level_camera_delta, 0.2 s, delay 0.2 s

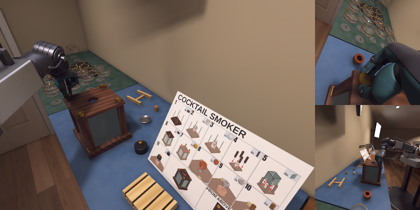R -377 378 640, 0 100 -1, -28 1 96, 20, tips 13 28 121, 24 63 123, 6 64 122, -8 30 74, -17 31 65. Base. Camera 1457, -1 56 83, 100 2 0

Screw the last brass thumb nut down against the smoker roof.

R501499500501590499485t505517495i499493498m500493498r500498494l501499495 B500500500
